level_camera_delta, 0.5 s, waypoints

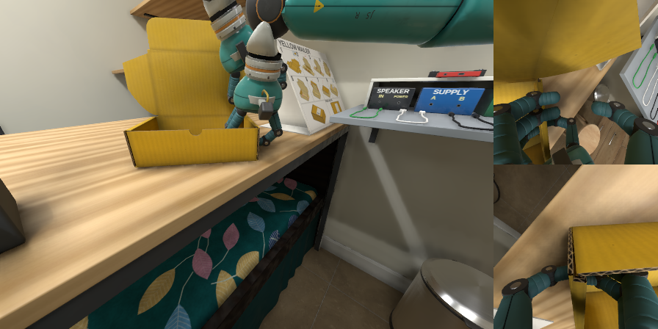R 9 127 370, -11 96 27, -98 -6 -17, 4, tips 0 -11 128, 12 10 129, -12 10 130. L 42 36 429, 46 84 30, 88 -48 1, 40, tips 0 29 130, 12 -28 131, -12 -28 130. Base. Head -7 25. Camera 979, 0 42 91, 100 0 0

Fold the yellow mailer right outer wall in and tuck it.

R500503500500500500496t500516489i500492497m500485491 L498511501500501500499t500500500i500499500m500499500 B500500500 E499500
